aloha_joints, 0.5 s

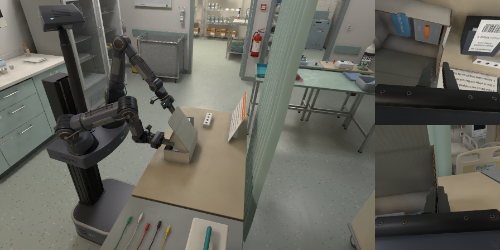R joints -28 78 10 107 28 -97 155, 527 70 952, 100 5 -2, 5 -100 -4, 2. L joints -42 14 -54 126 -26 9 23, 457 278 1026, 56 4 -83, -19 98 -8, 18. Torso joints 563. Base. Camera 946 -899 1771, -27 79 -55, 94 34 3
[-0.735, 0.238, -0.935, 2.202, -0.448, 0.153, 0.404, 0.17, -0.489, 1.360, 0.179, 1.866, 0.489, -1.685, 2.713, 0.02, 0.563, 0.000, 0.000, 0.000]

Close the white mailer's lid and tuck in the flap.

[-0.888, 0.162, -0.887, 1.737, -0.296, 1.032, 0.688, 0.62, -0.491, 1.367, 0.177, 1.860, 0.489, -1.694, 2.714, 0.00, 0.564, 0.000, 0.000, 0.000]
